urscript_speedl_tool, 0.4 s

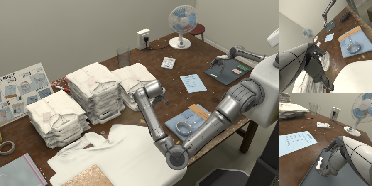R 621 1307 1804, -23 94 -25, -73 0 68, 44, tips 12 10 134, 16 92 135, 7 47 80, -11 44 72. L 96 1030 1109, -19 97 14, -48 3 -88, 104, tips 9 10 133, 25 -112 135, 6 -113 135, -11 -113 131. Base. Camera 1373, 0 65 76, 100 0 0

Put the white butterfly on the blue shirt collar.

speedl(in_tool([-0.002, 0.000, 0.086, -0.01, 0.00, 0.04]), a=5) # right
rq_move(147) # right
set_thumb([0.000, 0.000, 0.000]) # right
set_index([0.000, 0.000, 0.000]) # right
set_middle([0.000, 0.000, 0.000]) # right
set_ring([0.000, 0.000, 0.000]) # right
speedl(in_tool([0.000, 0.000, 0.000, 0.00, 0.00, 0.00]), a=5) # left
rq_move(0) # left
set_thumb([0.000, 0.000, 0.000]) # left
set_index([0.000, 0.000, 0.000]) # left
set_middle([0.000, 0.000, 0.000]) # left
set_ring([0.000, 0.000, 0.000]) # left
set_base([0.000, 0.000, 0.000])
